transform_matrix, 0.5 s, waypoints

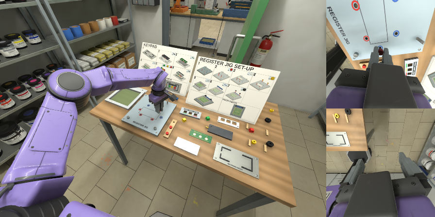R 432 -550 1199, 0 0 -100, 0 -100 0, 94. L 610 183 953, 0 0 -100, 86 -52 0, 14. Base. Head 16 45. Camera 128 23 1471, 68 19 -71, 27 -96 0
right matrix: 1.000 0.000 0.000 0.432 0.000 -1.000 0.000 -0.550 0.000 0.000 -1.000 1.199; gripper: 0.094
left matrix: 0.516 0.857 0.002 0.610 0.857 -0.516 -0.003 0.183 -0.002 0.003 -1.000 0.953; gripper: 0.014
base: 0.000 0.000 0.000
head: 0.278 0.786

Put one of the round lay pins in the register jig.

right matrix: 1.000 -0.001 0.000 0.432 -0.001 -1.000 0.000 -0.551 0.000 0.000 -1.000 1.199
left matrix: 0.202 0.979 0.000 0.631 0.979 -0.202 0.003 0.309 0.003 0.000 -1.000 0.948; gripper: 0.000
head: 0.276 0.787
